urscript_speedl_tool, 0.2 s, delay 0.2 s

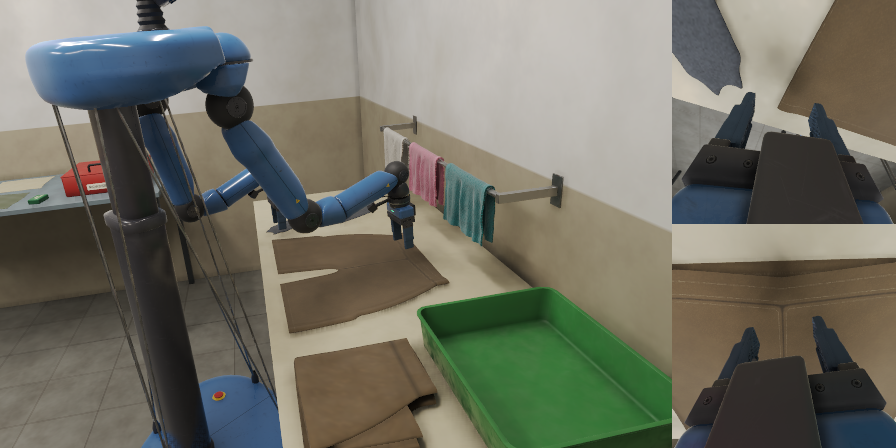R 169 628 1443, 7 100 2, 35 0 -94, 68. L -254 632 1688, 0 100 0, 36 0 -93, 68. Base. Camera 702, -3 36 93, 100 7 0

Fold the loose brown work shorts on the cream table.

speedl(in_tool([0.077, -0.178, 0.010, 0.00, -0.02, 0.20]), a=5) # right
rq_move(79) # right
speedl(in_tool([-0.018, 0.052, 0.011, 0.02, 0.00, 0.24]), a=5) # left
rq_move(79) # left
set_base([0.000, 0.000, 0.00])
